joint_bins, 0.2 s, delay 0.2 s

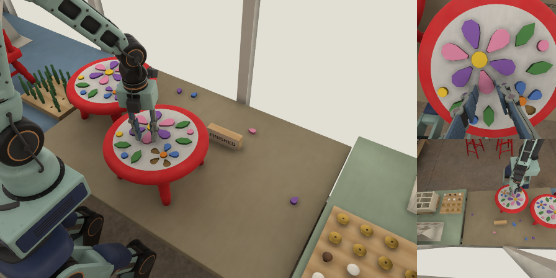R joints 1 7 -20 136 4 37 -49, 324 -109 189, 0 0 -100, 42 -91 0, 37. Torso joints 322. Base. Camera -166 -657 917, 57 38 -73, 54 -84 -1

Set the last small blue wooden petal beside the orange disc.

118 144 129 102 134 138 146 68 128 128 128 128
